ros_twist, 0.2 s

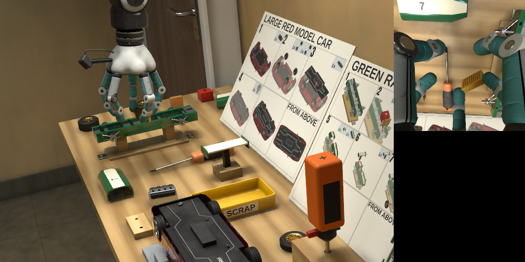R 496 160 143, -11 -5 -99, 65 75 -11, 66, tips 0 -41 146, 39 -12 146, 25 33 147, -25 33 147, -39 -13 146. Base. Camera 491 -1191 628, 10 92 -38, 98 -15 -11

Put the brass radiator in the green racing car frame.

twist: {linear: {x: -0.205, y: 0.185, z: -0.002}, angular: {x: 0.13, y: 0.05, z: -0.94}}
gripper: {position: 0.062}
thumb: {thumb_x: 0.000, thumb_y: 0.000, thumb_z: 0.000}
index: {index_x: 0.000, index_y: 0.000, index_z: 0.000}
middle: {middle_x: -0.005, middle_y: -0.002, middle_z: -0.001}
ring: {ring_x: 0.000, ring_y: 0.000, ring_z: 0.000}
little: {little_x: 0.000, little_y: 0.000, little_z: 0.000}
cmd_vel: {linear: {x: 0.000, y: 0.000}, angular: {z: 0.00}}
